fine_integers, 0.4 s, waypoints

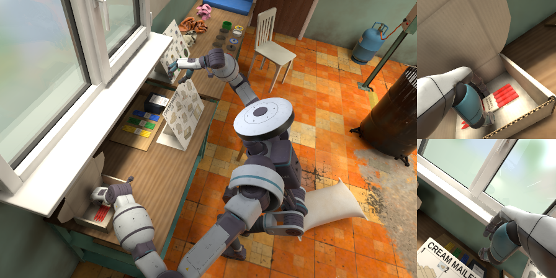R 641 -298 395, 42 7 -91, 89 16 42, 31, tips 22 32 153, 30 84 155, 6 84 155. L 768 330 24, 0 -1 -100, -100 0 0, 43, tips 21 -25 153, 30 -88 155, 6 -88 155. Base. Camera 270 814 1328, 7 -64 -77, -95 -27 13
64118,-29822,39497,18099,21650,4772,3138,2165,3203,15346,2953,8387,15486,609,8376,15451,76783,32951,2375,22155,-22173,55,4271,2147,-2506,15326,3016,-8813,15496,614,-8823,15460,0,0,0

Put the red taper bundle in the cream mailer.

64138,-29841,39412,18131,21658,4803,3092,2183,3206,15349,2955,8382,15488,611,8385,15418,76777,32957,2386,22152,-22173,42,4497,2146,-2373,15333,3025,-8915,15497,613,-8925,15459,35,-47,1
